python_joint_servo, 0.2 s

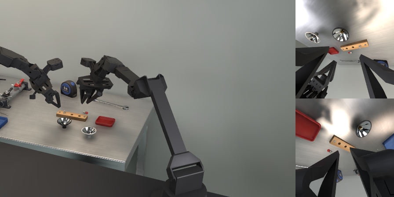R joints 44 52 41 20 68 -17, 478 17 98, 1 45 -89, -83 50 24, 24. L joints 47 14 109 -5 23 12, 403 108 110, 41 -40 -82, 65 76 -4, 66. Camera -973 -594 891, 87 22 -44, 28 -96 8
right.servo_j([0.760, 0.912, 0.715, 0.352, 1.192, -0.296])
right.gripper.move(0.024)
left.servo_j([0.828, 0.238, 1.896, -0.092, 0.401, 0.202])
left.gripper.move(0.066)

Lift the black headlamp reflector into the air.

right.servo_j([0.715, 1.020, 0.631, 0.434, 1.080, -0.579])
left.servo_j([0.853, 0.279, 2.030, -0.088, 0.053, 0.075])
